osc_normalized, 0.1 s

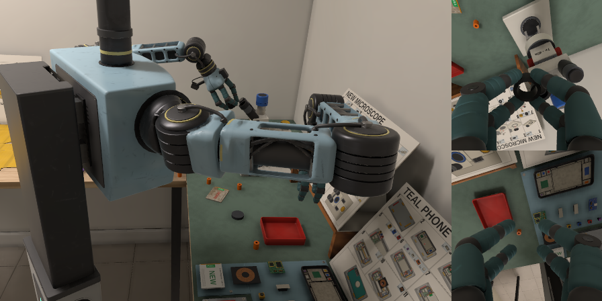R 432 -237 1028, 0 0 -100, -70 -71 0, 27, tips 19 -21 131, 19 22 131, -19 21 131, -19 -22 131. L 553 239 1085, 52 -29 -80, 73 64 24, 9, tips 19 12 130, 19 -13 130, -19 -10 130, -19 11 130. Base. Camera -235 -712 1530, 57 69 -46, 79 -60 7

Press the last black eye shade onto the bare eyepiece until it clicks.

[0.000, 0.000, 0.000, 0.000, 0.000, 0.000, 0.52, 0.000, 0.000, 0.000, 0.000, 0.000, 0.000, 0.000, 0.000, 0.000, 0.000, 0.000, 0.000, 0.086, 0.047, 0.037, -0.033, -0.011, 0.035, 1.00, 0.000, 0.000, 0.000, 0.000, 0.000, 0.000, 0.000, 0.000, 0.000, 0.000, 0.000, 0.000, 0.000, 0.000, 0.000]
